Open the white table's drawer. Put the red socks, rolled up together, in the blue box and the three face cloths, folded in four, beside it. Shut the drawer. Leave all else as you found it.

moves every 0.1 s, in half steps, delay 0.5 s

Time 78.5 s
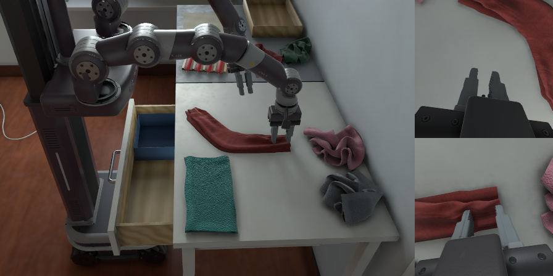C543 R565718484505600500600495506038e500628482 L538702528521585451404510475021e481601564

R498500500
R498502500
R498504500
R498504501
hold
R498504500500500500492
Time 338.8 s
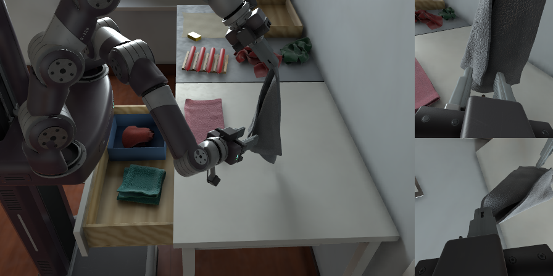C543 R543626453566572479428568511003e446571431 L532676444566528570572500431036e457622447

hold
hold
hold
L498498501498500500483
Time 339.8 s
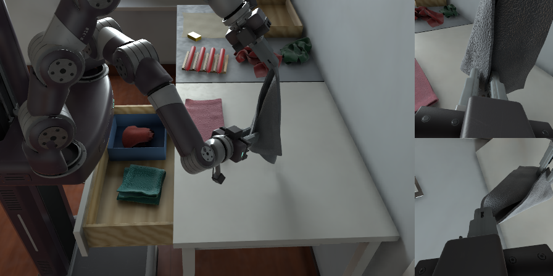C543 R543626453566572479428568511003e446571431 L535678447565530570574500432016e459622448

hold
hold
hold
hold
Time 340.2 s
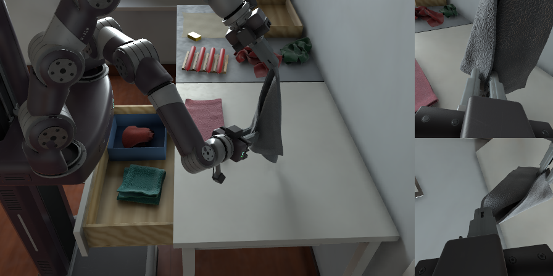C543 R543626453566572479428568511003e446571431 L535678447565530570574500432016e459622449

hold
hold
hold
hold
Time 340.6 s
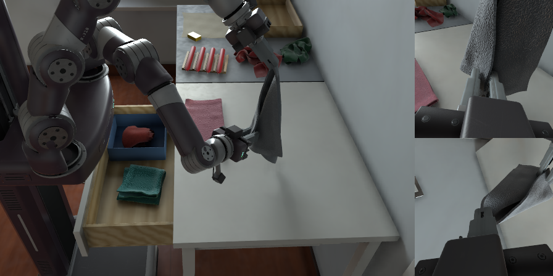C543 R543626453566572479428568511003e446571431 L535678447565530570574500432016e459622449

hold
hold
hold
hold
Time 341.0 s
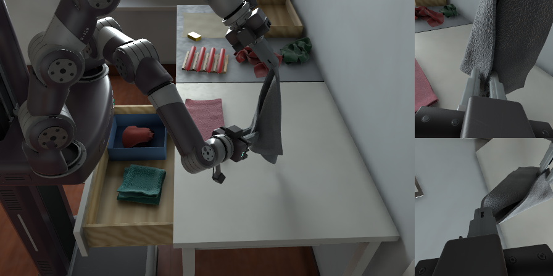C543 R543626453566572479428568511003e446571431 L535678447565530570574500432016e459622449

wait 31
L498498500500500500492
L498498500500500500492
L498498501500500500495
hold
hold
hold
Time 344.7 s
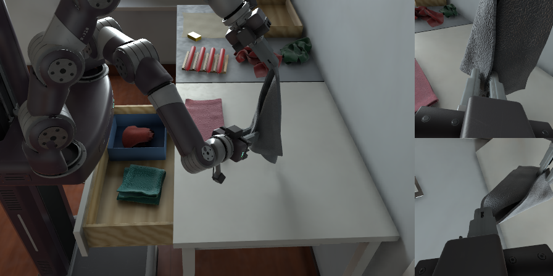C543 R543626453566572479428568511003e446571431 L535678447565530570574500432016e459622449

hold
hold
hold
hold
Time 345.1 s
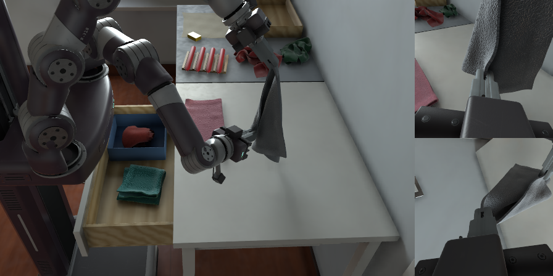C543 R543626453566572479428568511003e446571431 L535678447565530570574500432003e459622449

hold
hold
hold
hold
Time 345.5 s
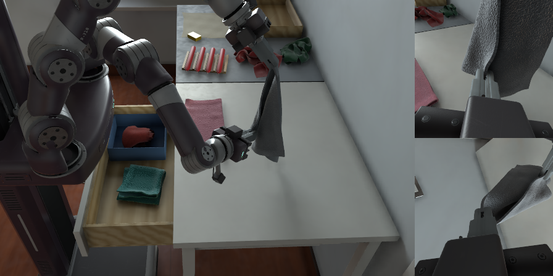C543 R543626453566572479428568511003e446571431 L535678447565530570574500432003e459622449

hold
hold
hold
hold
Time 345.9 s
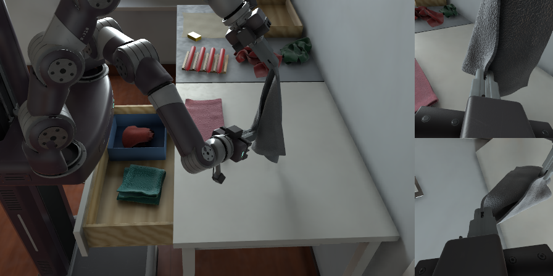C543 R543626453566572479428568511003e446571431 L535678447565530570574500432003e459622449

hold
hold
hold
hold
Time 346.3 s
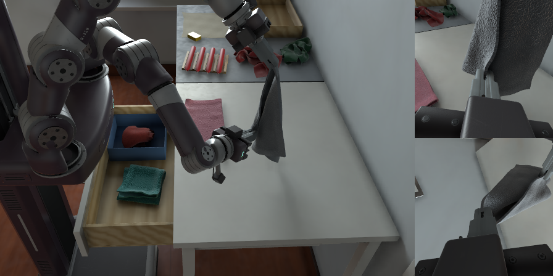C543 R543626453566572479428568511003e446571431 L535678447565530570574500432003e459622449

hold
hold
hold
hold
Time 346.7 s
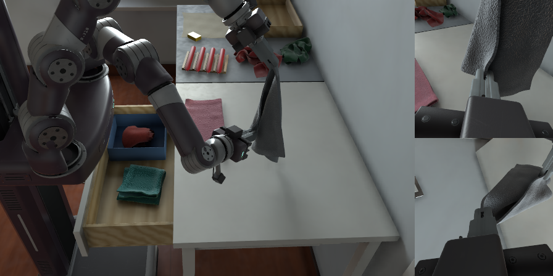C543 R543626453566572479428568511003e446571431 L535678447565530570574500432003e459622449

hold
hold
hold
R495494495 L495496505504504501500
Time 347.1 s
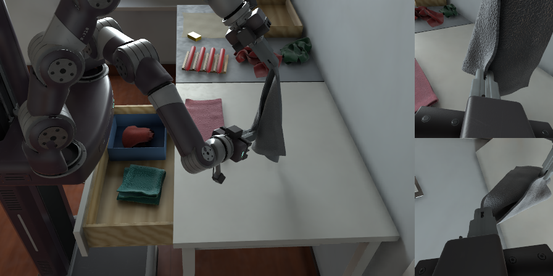C543 R543626453566572479428568511003e446571431 L535678447565530570574500432003e459622449

R491492488500498502500 L490492508509510504500
R486488480501496504500 L485488511514514509500
R484484474503496505500 L483486512518516510500
R483486467503498505500 L480486514520516513500
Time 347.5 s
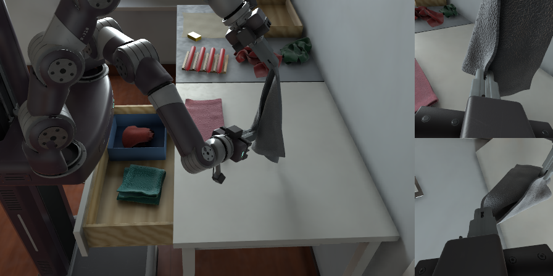C543 R543626453566572479428568511003e446571431 L535678447565530570574500432003e459622449

R481488467503496507500 L478484513522518513500
R479490466501496506500 L480482514522520513500
R479490466501496506500 L480480516523520514500
R481492467503496507500 L479480518523520514500
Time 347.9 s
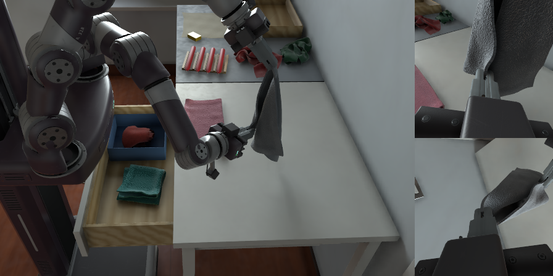C543 R541624448564574481426567510003e443569428 L532676449570527566566511426003e457616450

R481494467503496507500 L480480516522520513500
R479496468503496507500 L482480514522518513500
R479496468503496507500 L482478514522518513500
R479500468501496506500 L480478514523520514500
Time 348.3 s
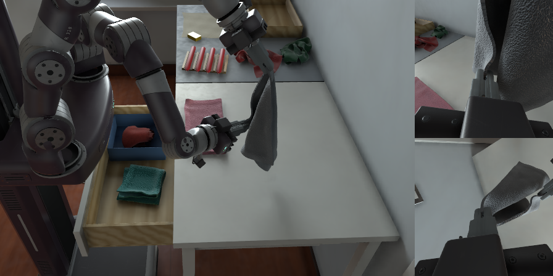C543 R537622441562577483423564508003e439567424 L529673452576524560554528421003e454610451

R479502468501496506500 L480478514523520514500
R479502468503496507500 L483478512522520513500
R479504468503496507500 L483478512522520513500
R478506470501496506500 L483476512522520513500
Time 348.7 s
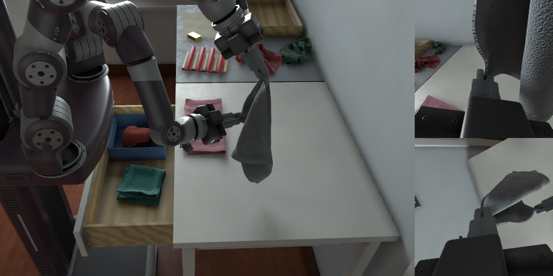C543 R533621432558580487420559507003e434565419 L524668455583522551536548420003e450600456

R478508472500496508500 L483478512522520513500
R480510473502496509500 L483478510522520511500
R478512470503496507500 L483478510523520514500
R478514472501496506500 L482476508523520514500
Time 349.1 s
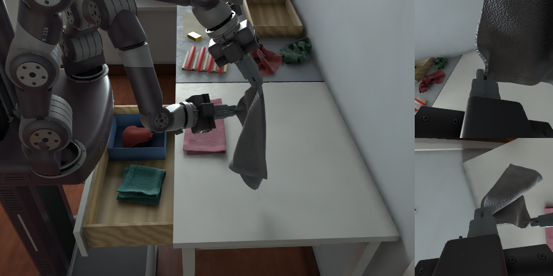C543 R530622426556583490417556505003e431564416 L521664457588523542520563425003e447594459

R477516474501496506500 L482476508522520513500
R477518474501496506500 L484478508522520513500
R477518474503496507500 L484478507522520513500
R477520476503496507500 L483476504522520513500
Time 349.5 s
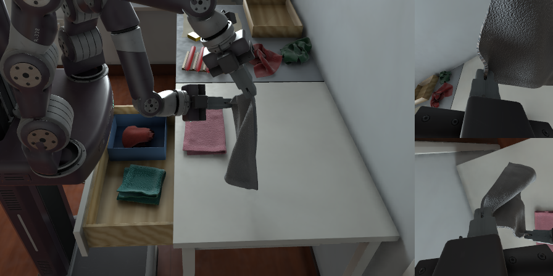C543 R525625418551586493414551503003e427563413 L517659460591526531500577437003e442585467

R476524478501496506500 L483476504522520513500
R476524478501496506500 L485478503522520513500
R478524478503496507500 L485478501523520514500
R478526480503496507500 L484476498523520514500
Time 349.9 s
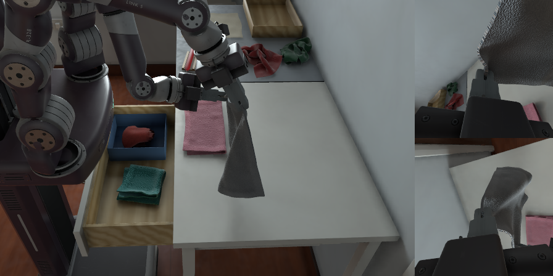C543 R521629412548588495412548501003e426563412 L514655461593530522484585450003e438579472

R477528482501496506500 L484476498522520513500
R477526484501496506500 L486478499520518513500
R478524487501496506500 L488478499518516510500
R484520488 L490482498514514509500
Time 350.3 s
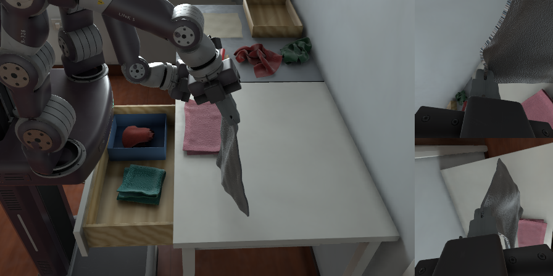C543 R516634407544590498410544499003e425562411 L511651461592536514469590469003e432572480

R489514493499498504500 L494486499511510507500
R492506498 L496494501
R496502499 L498498501502502500500
hold
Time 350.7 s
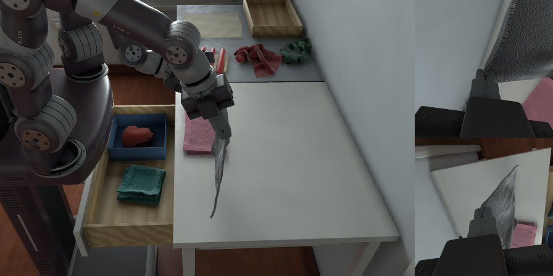C543 R512640403539592501408539496003e424563410 L508646461590543507458590489003e426567487

hold
hold
hold
hold
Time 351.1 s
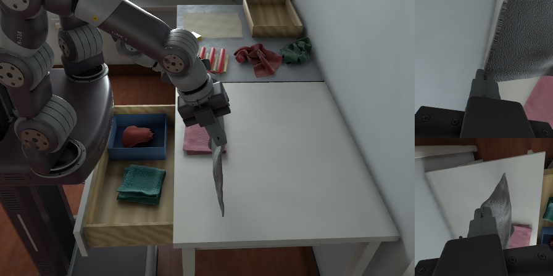C543 R510643402537593501407537495003e425563410 L507644460588546504454589497003e423565490

hold
hold
hold
hold
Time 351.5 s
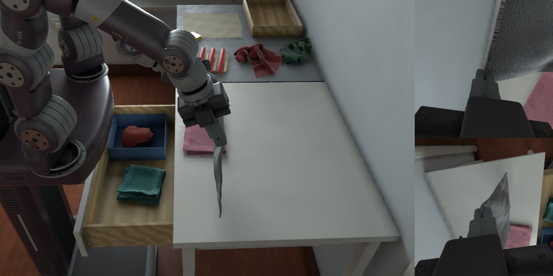C543 R510643401537593501407537495003e425563410 L507644460588546504454589498003e423565490

hold
hold
hold
hold
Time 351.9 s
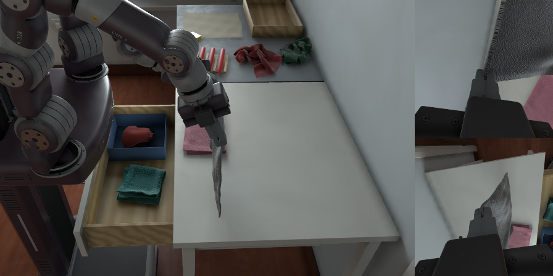C543 R510643401537593501407537495003e425563410 L507644460588546504454589498003e423565490

hold
hold
hold
hold
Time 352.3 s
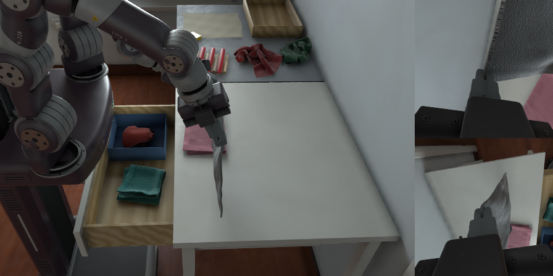C543 R510643401537593501407537495003e425563410 L507644460588546504454589498003e423565490

hold
hold
hold
hold
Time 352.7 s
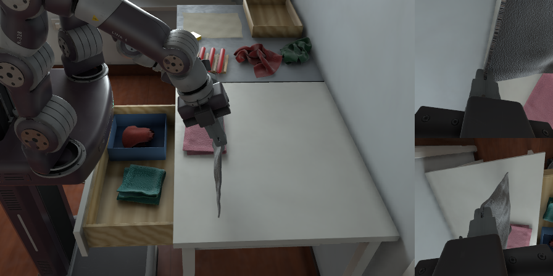C543 R510643401537593501407537495003e425563410 L507644460588546504454589498003e423565490

hold
hold
hold
hold
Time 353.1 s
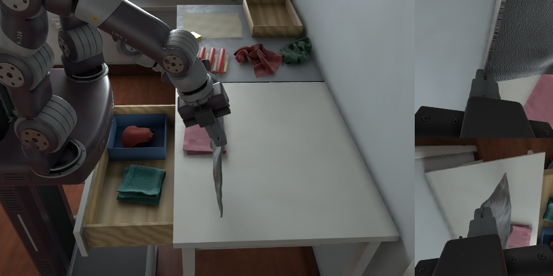C543 R510643401537593501407537495003e425563410 L507644460588546504454589498003e423565490

hold
R490498500 L488498499
R478498497501500502500 L478498499
R466500496501500504500 L465498500
